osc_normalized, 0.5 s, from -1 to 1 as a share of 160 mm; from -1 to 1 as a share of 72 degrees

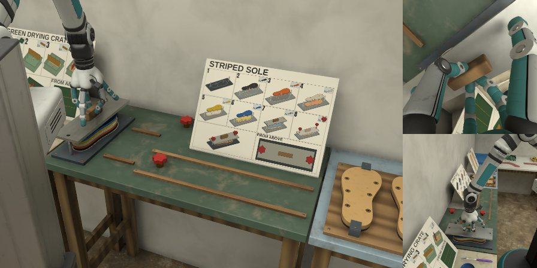R 595 -52 110, -1 -2 -100, 40 92 -3, 18, tips 0 -18 147, 89 -29 145, 9 13 146, -9 13 146, -98 -32 141. Base. Camera -644 -378 767, 85 -3 -52, -2 -100 1

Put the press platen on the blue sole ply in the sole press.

[0.000, -0.001, -0.072, 0.000, 0.002, 0.000, 0.96, 0.000, 0.000, 0.000, 0.000, 0.000, 0.000, 0.008, 0.006, 0.002, -0.013, 0.006, 0.006, 0.000, 0.000, 0.000, 0.000, 0.000, 0.000]
